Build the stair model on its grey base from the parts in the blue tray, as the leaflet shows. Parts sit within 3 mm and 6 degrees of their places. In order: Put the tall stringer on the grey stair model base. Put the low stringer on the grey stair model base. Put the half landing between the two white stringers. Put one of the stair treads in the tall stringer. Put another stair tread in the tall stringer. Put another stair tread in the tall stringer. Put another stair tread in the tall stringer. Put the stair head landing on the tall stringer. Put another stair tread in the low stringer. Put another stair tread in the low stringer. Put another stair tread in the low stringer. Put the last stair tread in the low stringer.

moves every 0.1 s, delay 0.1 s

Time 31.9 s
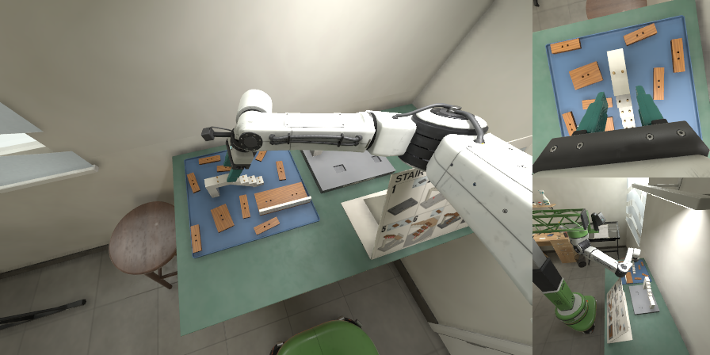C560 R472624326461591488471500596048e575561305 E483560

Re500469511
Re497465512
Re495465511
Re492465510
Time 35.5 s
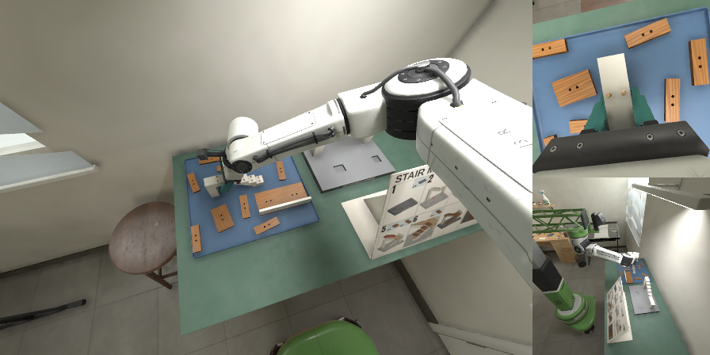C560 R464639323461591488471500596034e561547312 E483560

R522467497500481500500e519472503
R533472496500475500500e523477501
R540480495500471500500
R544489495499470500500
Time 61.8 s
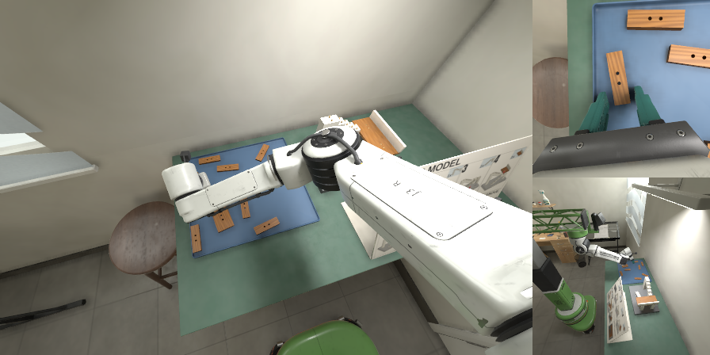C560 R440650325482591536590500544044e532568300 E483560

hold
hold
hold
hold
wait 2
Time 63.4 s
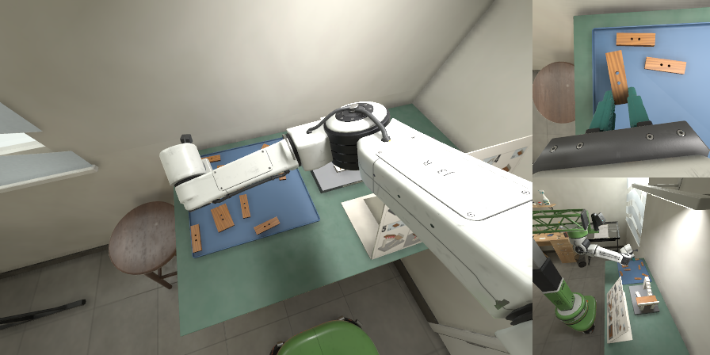C560 R451630328482591537590500543024e547558308 E483560

R550476514499502499500
R552480515499502499500
R553482515500502500500
R553483515500502500500
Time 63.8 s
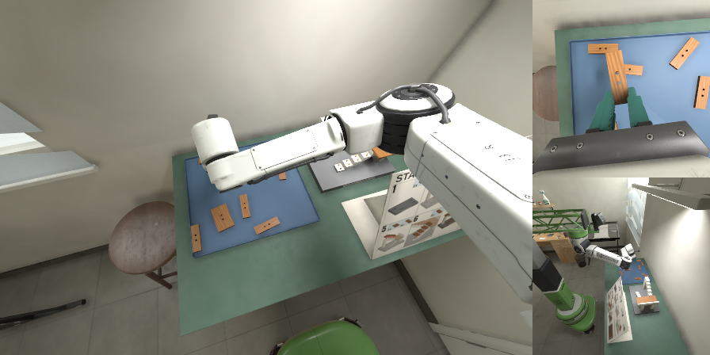C560 R471620334483591537591500541024e569552310 E483560

R553483515e549482494
R553483514
R553483514500502500500
R552483515
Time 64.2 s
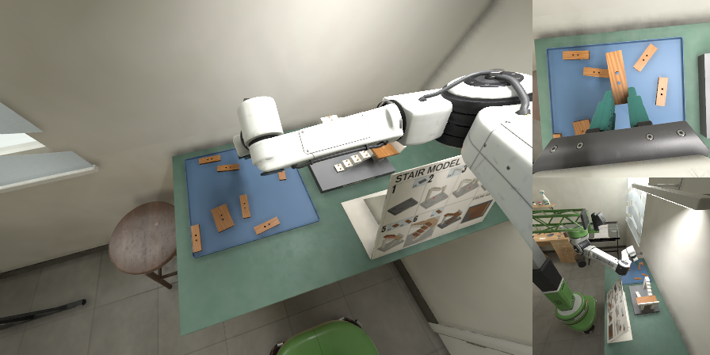C560 R491615339484591537592500539024e584547307 E483560

R552482515500502499500
R552482515500502499500
R552483514
R552483515500502500500
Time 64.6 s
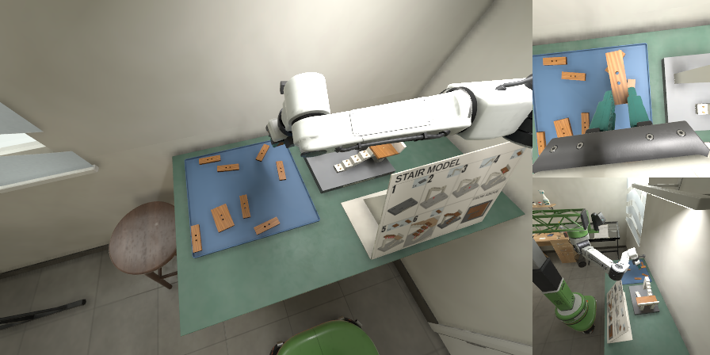C560 R513607345485591538593500536024e603540300 E483560

R552482515
R552483514500502500500
R553483514
R553483515499502500500
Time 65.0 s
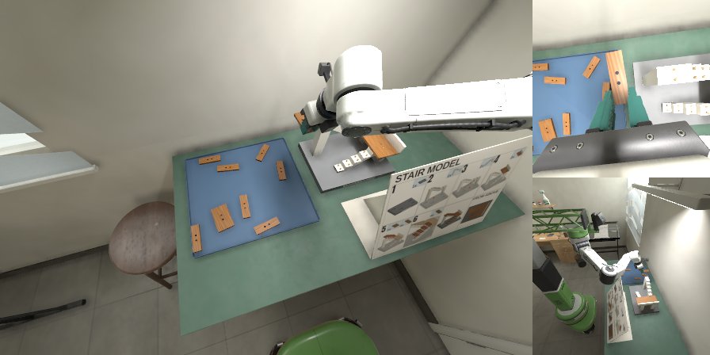C560 R537600352486591538594500534024e621530288 E483560

R552483515
R553485514500502500500
R554487514e519483476
R554495515500502500500
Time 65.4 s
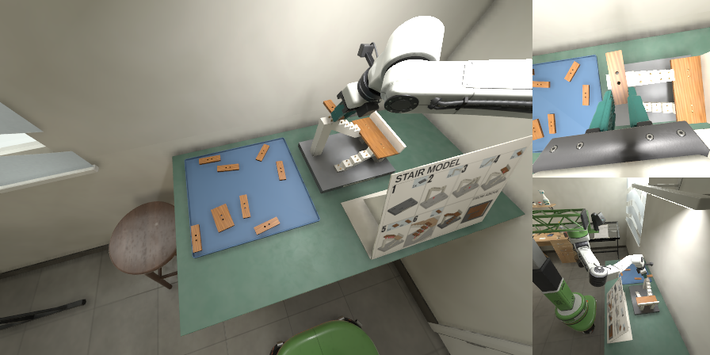C560 R559593358487591538595500532024e630523277 E483560

R552506515
R544523512500502500500
R534537509
R520545506501501499500
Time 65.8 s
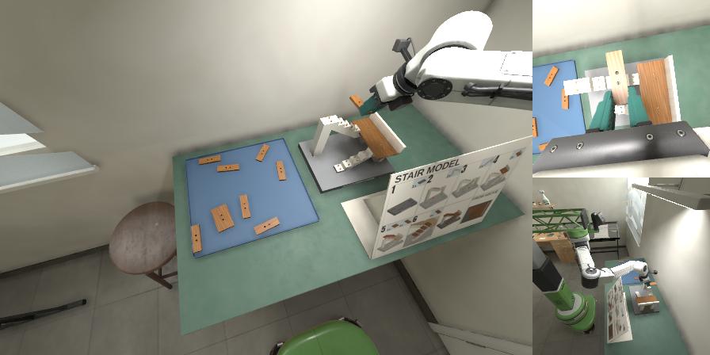C560 R578597364487592538595501530024e634525272 E483560

R510544502501501499500
R502535500
R500525500500501500500
R499513500
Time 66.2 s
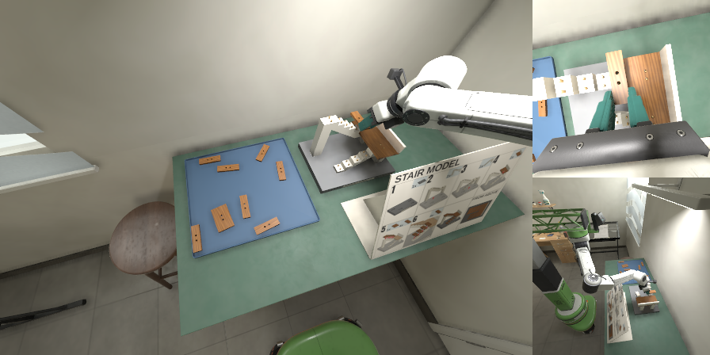C560 R583615365488591539596500529024e633538272 E483560

hold
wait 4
R500499500
hold
R500499500
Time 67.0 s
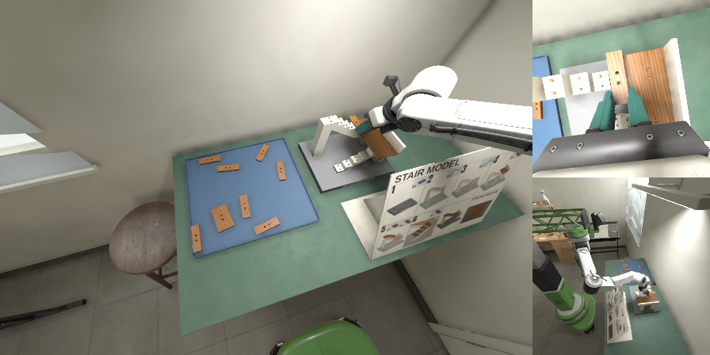C560 R583617365489591539596500528024e633539272 E483560

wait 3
R499501499
R499503499
R500504499
R500504500
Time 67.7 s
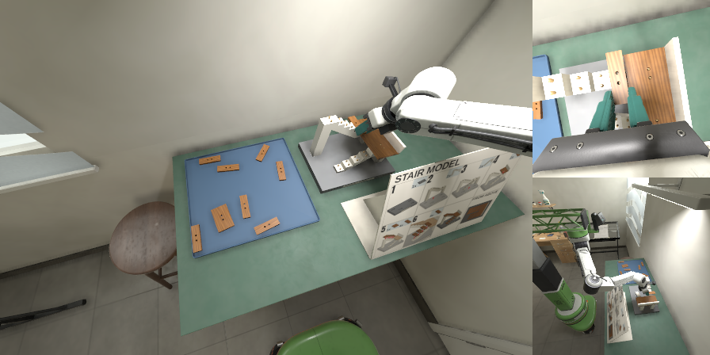C560 R583618365489591539596500528024e633540272 E483560

R500504500
R499504500
R500504499
R500503499
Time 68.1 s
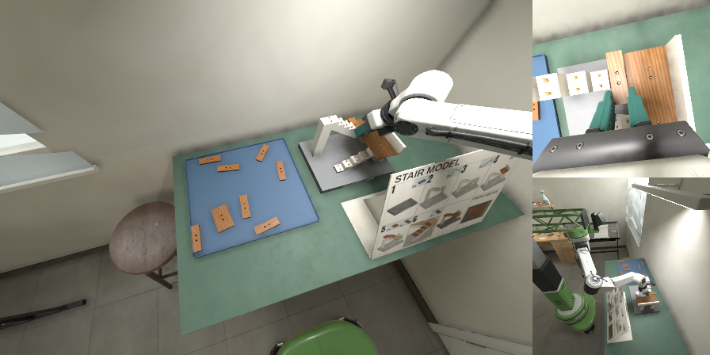C560 R583620365489591539596500528024e632541272 E483560

R500502500
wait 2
R500500500
R500500499499500500510
hold
R500499500500500500500
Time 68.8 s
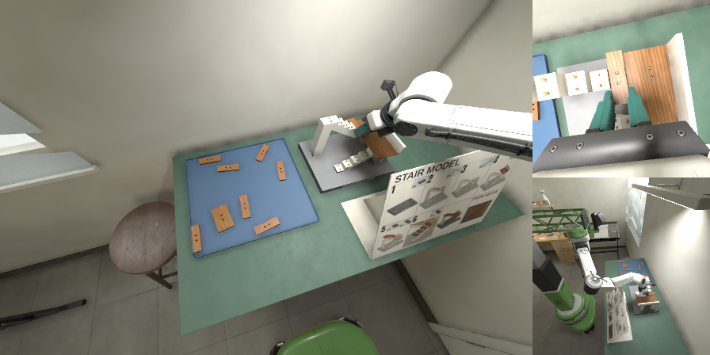C560 R583620365488592539596500528024e632541272 E483560

hold
hold
hold
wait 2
R501489496
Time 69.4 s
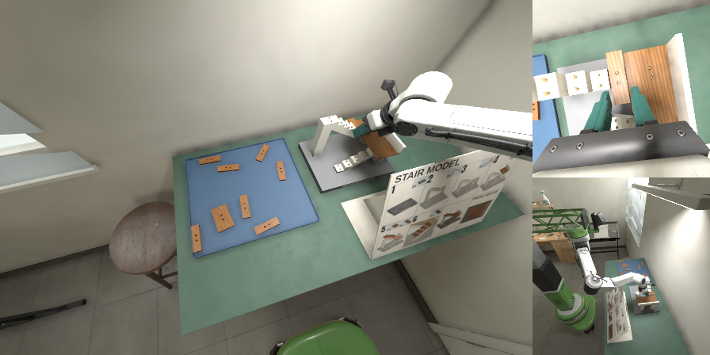C560 R583620365488591539596500528034e632541272 E483560

R501477494499502500509
R500462495497511499500e503473502
R496454497495521499520e497467511
R482453497493528499500
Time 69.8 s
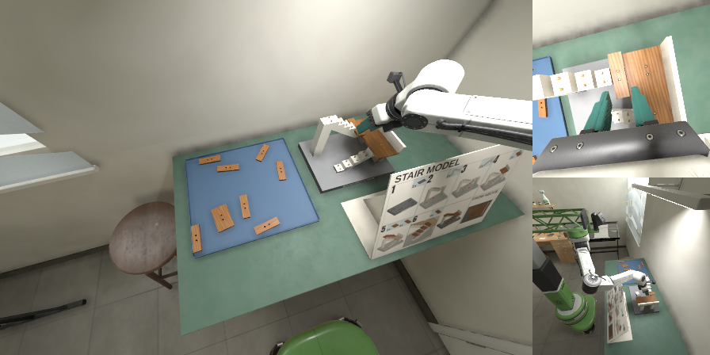C560 R583608363493592537598500518039e633531273 E483560

R467461496492531500521
R455476496492532501500
R448489495493533502514
R444500494493532502500
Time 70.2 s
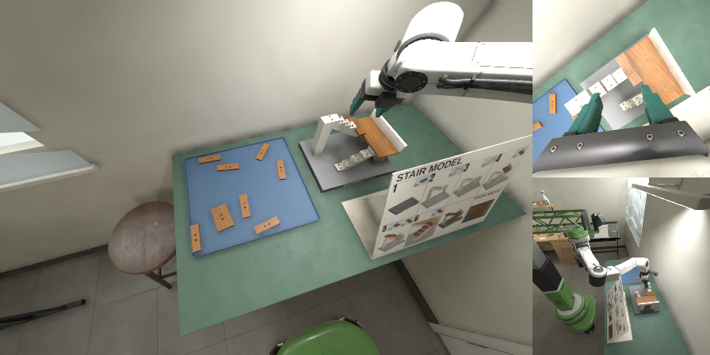C560 R569594362507596527596501474069e622524287 E483560

R443507494493532503513e456507539
R444511494493532504500e457510533
R444512494494532505509e458513528
R444513494495532506500e457516525
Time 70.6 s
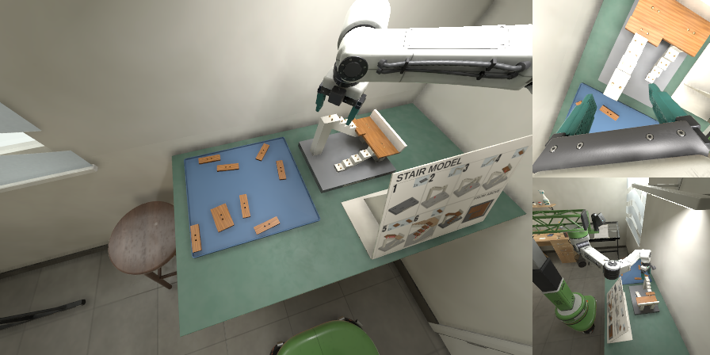C560 R545597359511599513574500433091e604529301 E483560

R443512495495532506500e459517520
R443513495496532507500e460518517
R442512495497532508500e462517514
R443511496498532508500
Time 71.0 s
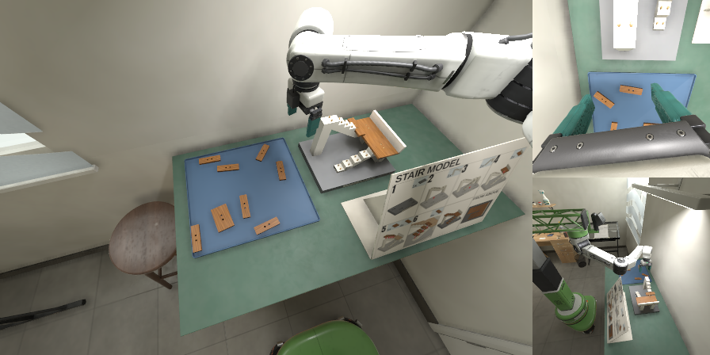C560 R524603357507600503542500409094e591535307 E483560

R442512496499531508500
R442512497500531508500
R442512497501532508500e466516504
R443512498502532508500
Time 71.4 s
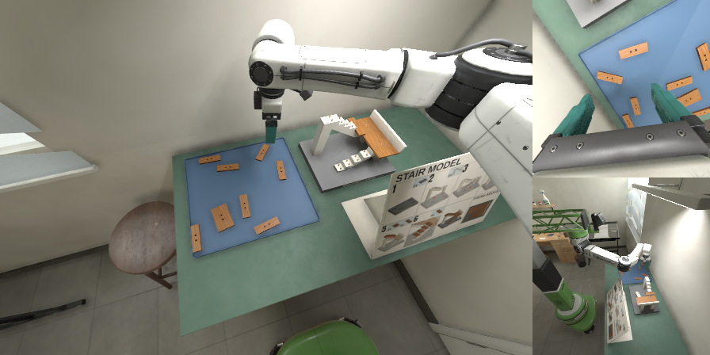C560 R497608356495600501491500400094e572544311 E483560

R443512498502532507500
R443512498503532507500
R443513498505532507500e461515497
R445515499506532507500e459514495
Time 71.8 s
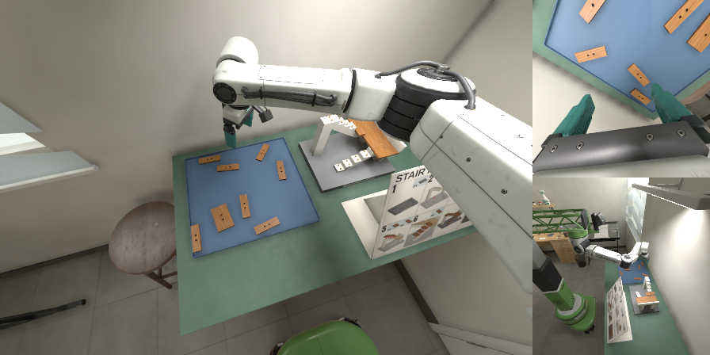C560 R473614355487599508447500415094e555551311 E483560

R447519500506531506500e455516492
R451526500506531505500e452519488
R456531500507531505500e452520484
R468536501508529504500
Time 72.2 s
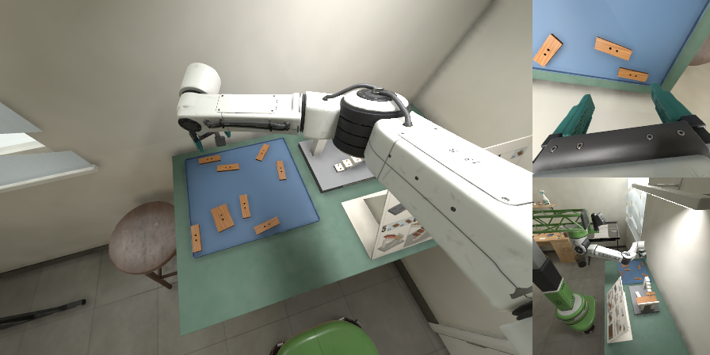C560 R452623354487597522415500448094e535558306 E483560

R481539501507525503500
R492533501505516501500
R498523501503508501500
R501512502
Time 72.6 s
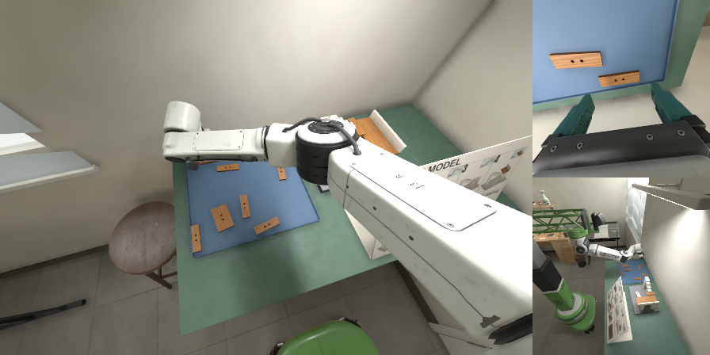C560 R444638355492594533403500476094e525566299 E483560

hold
hold
R500499500
hold
R500505502
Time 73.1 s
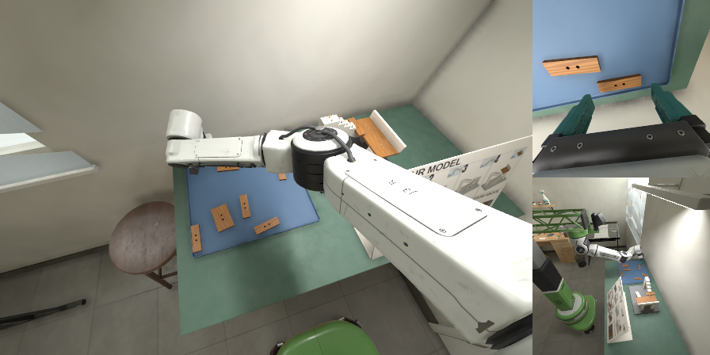C560 R444640355492594533403500477094e525566299 E483560

R500516507
R499523509
R499522508
R500515505
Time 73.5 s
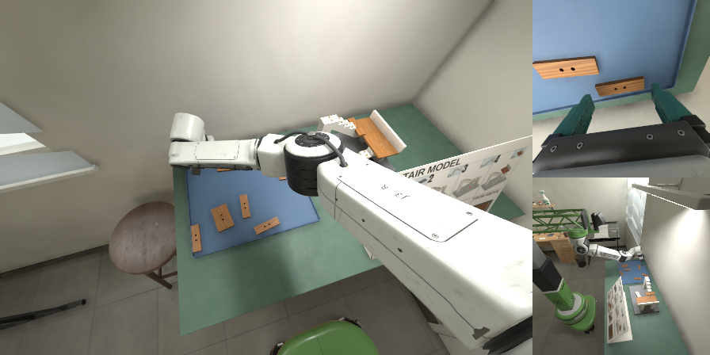C560 R444645357492594533403500477094e521568296 E483560

R500507502
hold
hold
R500499500500500500480
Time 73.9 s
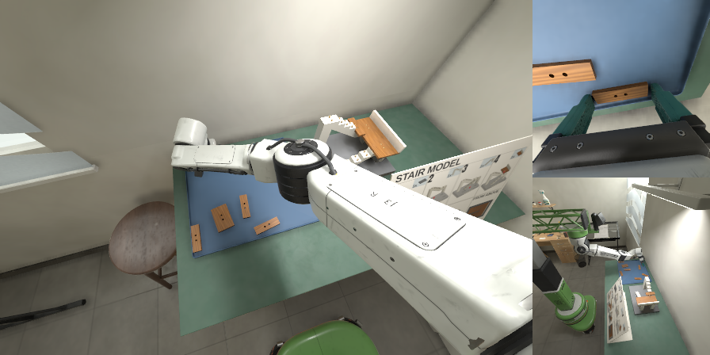C560 R444650358492594533403500477094e517569294 E483560

hold
hold
hold
hold
hold
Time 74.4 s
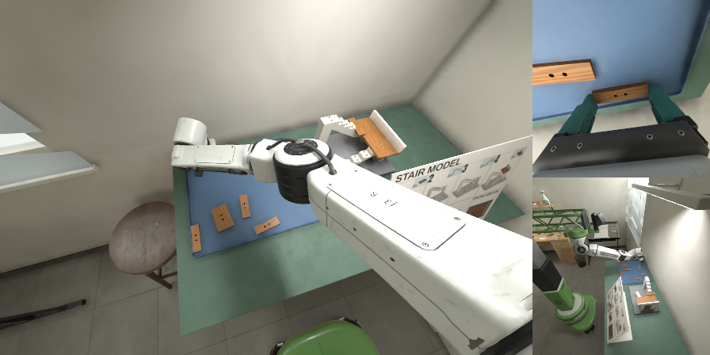C560 R444650358492594533403500477083e517569294 E483560

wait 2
R501488500e506494508
R501476500500501500500e511489512
R502461501500505500500e513484515
R504452500500510500500e514483515
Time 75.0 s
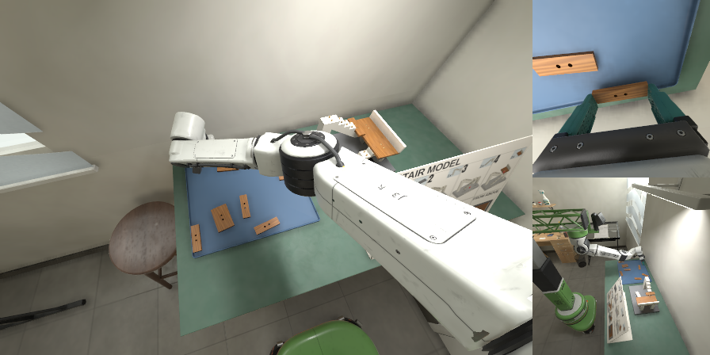C560 R444643358492594533402500478083e520567297 E483560

R511446501500513500500e517481517
R518447501499515499500e518481515
R527451503499516499500e523484514
R535456503500516500500e529488514
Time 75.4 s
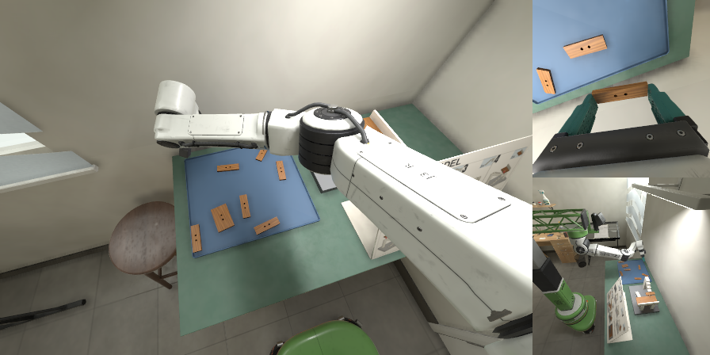C560 R451619359500594534400500500083e530558305 E483560

R543463505500516500500e535492512
R549470505499516500500e537496509
R554479505499516499500e539499506
R556485505500516499500e541502503
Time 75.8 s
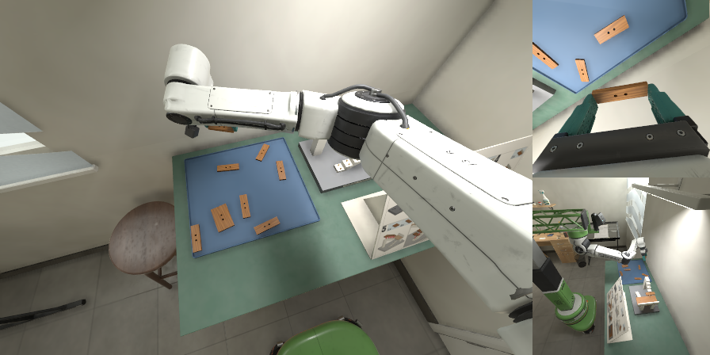C560 R468607361506594534402499519083e541556308 E483560

R557490505500516499500e540504501
R558491505499516500500e540505499
R558491506499516500500e539504497
R558491506500516500500e537504495
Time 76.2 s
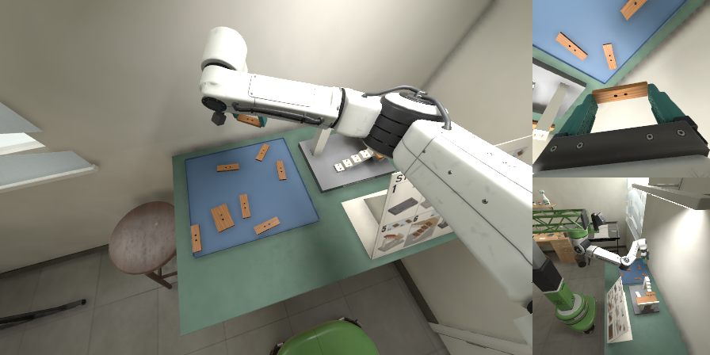C560 R494602364514594531410500544083e563557309 E483560

R557492505500516499500e538496496
R557492505500516499500e542481499
R558491505499515500500e543474499
R558490505499515500500e542472496
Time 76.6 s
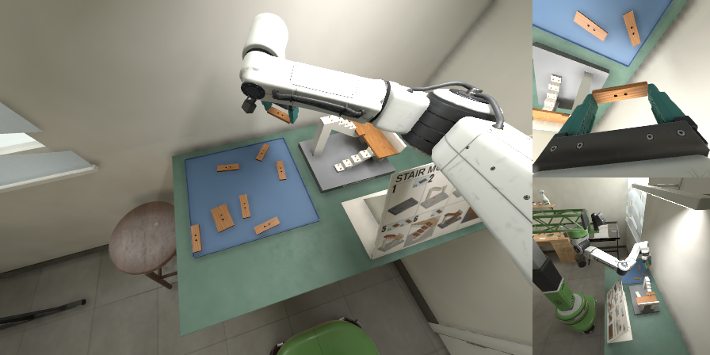C560 R515599366521594528420500561083e575554308 E483560

R557491505499516500500e538477493
R556491505500516500500e536476492
R556492505500515500500e533482490
R556492504500515500500e530489488
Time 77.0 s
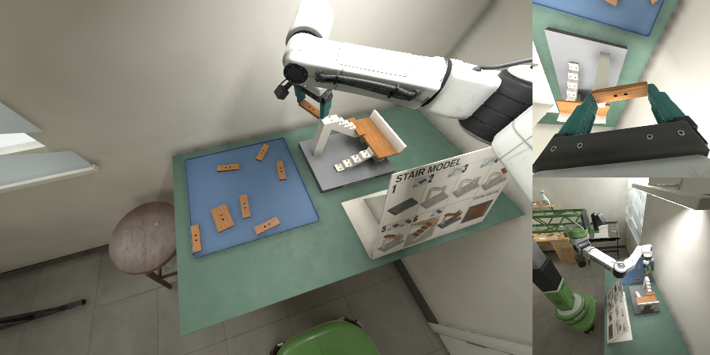C560 R542595368527594522438500578083e595542304 E483560

R557496504500516500500e527498486
R557500505500516500500e524501486
R554509505500515500500e520505487
R549519504500515500500e515508489
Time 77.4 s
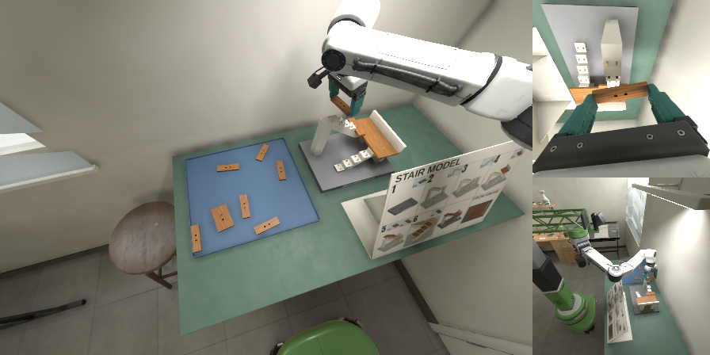C560 R566595370531594515457500590083e606543298 E483560

R536531502500513499500
R521536501500510499500
R508533500500506500500
R502524500
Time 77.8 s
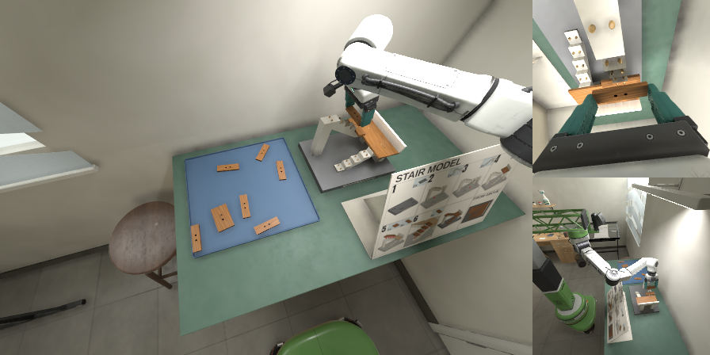C560 R576609371533594509472501596083e607550295 E483560

R500512500
R499503500
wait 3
R500501500
R499502499
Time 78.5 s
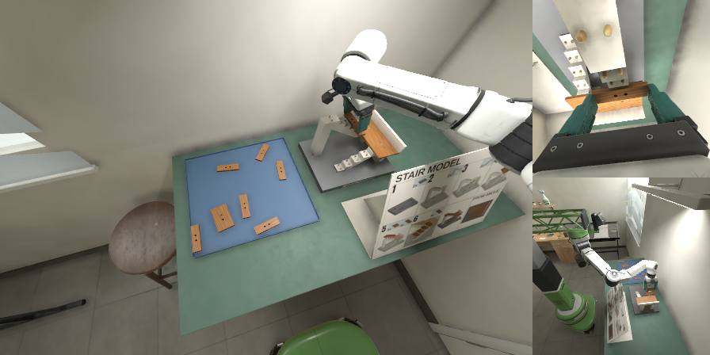C560 R576612371533594509472500596083e606552295 E483560

R499503499
R499503499
R500504500
R500505500
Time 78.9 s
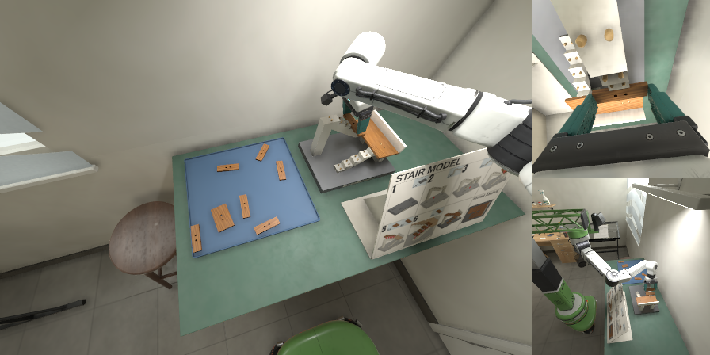C560 R576613371533594509472500596083e606552295 E483560

R500504500e500499500
R500504500e500498501
R500503500
hold
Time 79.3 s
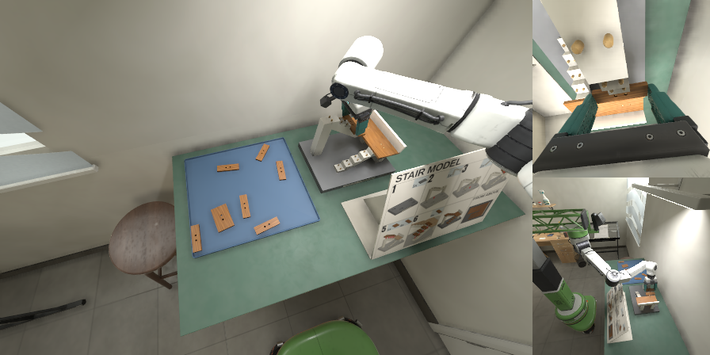C560 R576615371533594509472500596083e606552295 E483560

hold
R500500500
R500500500500500500510
hold
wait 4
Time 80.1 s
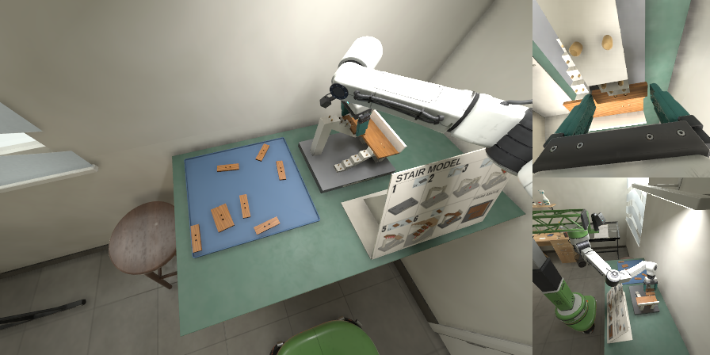C560 R576615371533594509472500596093e606552295 E483560

R500499499
hold
hold
hold
R497489499
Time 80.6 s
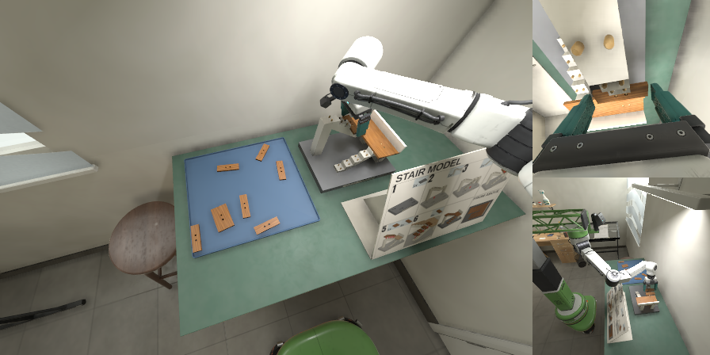C560 R576615371533594509472500596093e606552295 E483560

R492478498500498500491
R486465498500487500500
R481459497500476500479e510477500
R472458495500468500500e510474500
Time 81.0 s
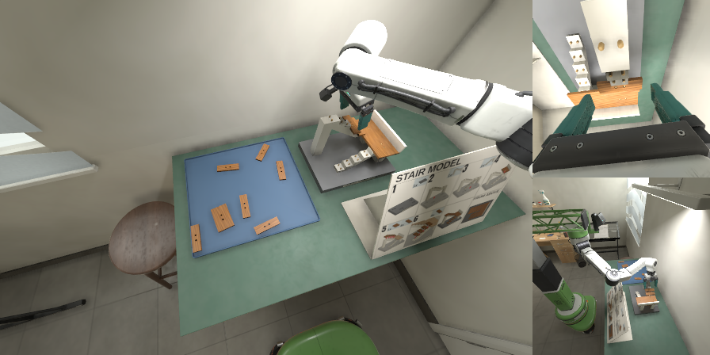C560 R570602370531594515455500590086e608546295 E483560

R462466493500464500475e505478502
R453478492500462500500e500484504
R448489492500461500481e495490506
R445501491499461500500e492498506
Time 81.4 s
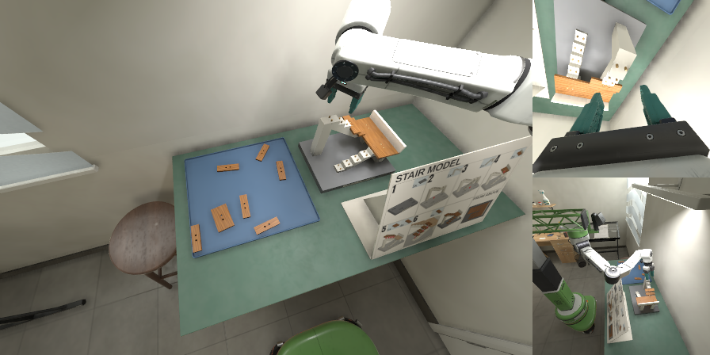C560 R552592367519594529415500553052e609539297 E483560

R445509490500462500492e489502507
R445516490500462500500e487507507
R447519490500462500500e485507508
R447520490500462500500e484507508
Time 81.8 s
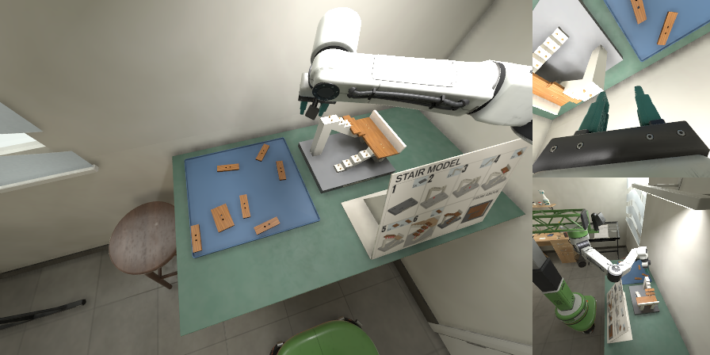C560 R529598363501594534400501500044e603541300 E483560

R448520489500461501500e484506508
R448520489500461501500e481506509
R448520488500462500500e478505510
R448521488500462500500e474505511
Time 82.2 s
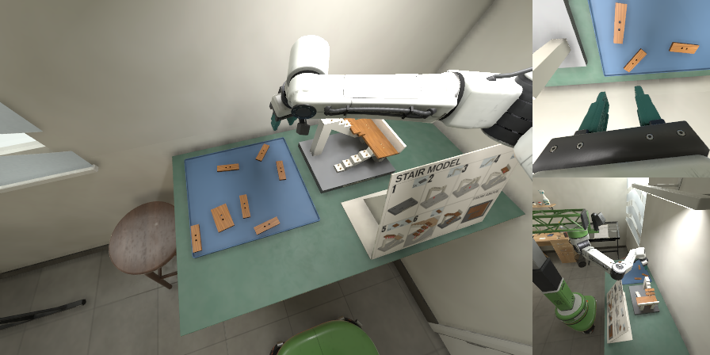C560 R507607358482594529415501447044e595543304 E483560

R450523488500462500500e471505511
R452525488500462501500e468506511
R454528488500461500500
R458533488500461500500
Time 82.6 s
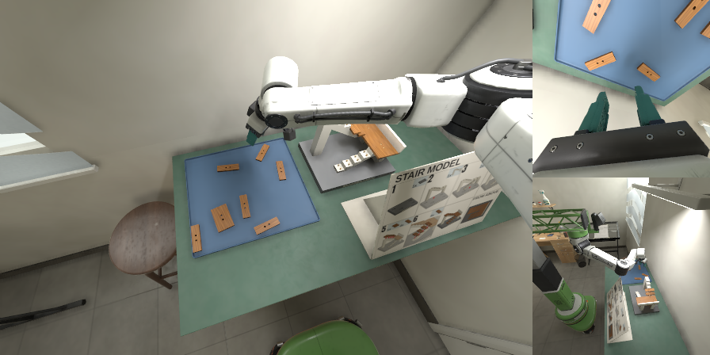C560 R487617353470594515456500410044e581546309 E483560

R463537489500462500500
R475540492500466500500
R485539494500471500500e471515500
R494531497500481501500e481512499
